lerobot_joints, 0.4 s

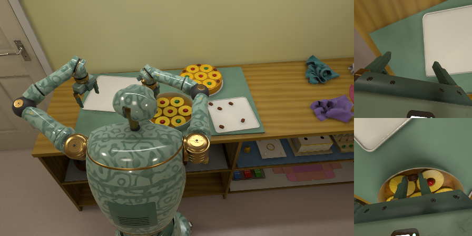R joints 111 10 -85 80 -129 119 -35, 571 -12 57, -1 -2 -100, 91 -42 0, 28. L joints 137 62 -96 111 -117 129 66, 486 307 167, 0 1 -100, 89 -46 0, 110. Torso joints 148. Base. Camera -464 -189 1078, 67 3 -75, 2 -100 -2
{"right_j1.pos": 111.0, "right_j2.pos": 10.2, "right_j3.pos": -85.3, "right_j4.pos": 80.2, "right_j5.pos": -128.8, "right_j6.pos": 118.7, "right_j7.pos": -35.1, "right_grip.pos": 26, "left_j1.pos": 137.3, "left_j2.pos": 61.9, "left_j3.pos": -96.3, "left_j4.pos": 111.1, "left_j5.pos": -117.3, "left_j6.pos": 129.4, "left_j7.pos": 66.4, "left_grip.pos": 100, "t1.pos": 148.2, "forward.pos": 0.0, "left.pos": 0.0, "turn_left.pos": 0.0}

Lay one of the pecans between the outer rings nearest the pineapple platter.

{"right_j1.pos": 109.5, "right_j2.pos": 9.6, "right_j3.pos": -85.7, "right_j4.pos": 79.0, "right_j5.pos": -129.1, "right_j6.pos": 117.3, "right_j7.pos": -35.0, "right_grip.pos": 25, "left_j1.pos": 137.3, "left_j2.pos": 61.9, "left_j3.pos": -96.3, "left_j4.pos": 111.1, "left_j5.pos": -117.3, "left_j6.pos": 129.4, "left_j7.pos": 66.4, "left_grip.pos": 100, "t1.pos": 148.1, "forward.pos": 0.1, "left.pos": -0.1, "turn_left.pos": 0.0}
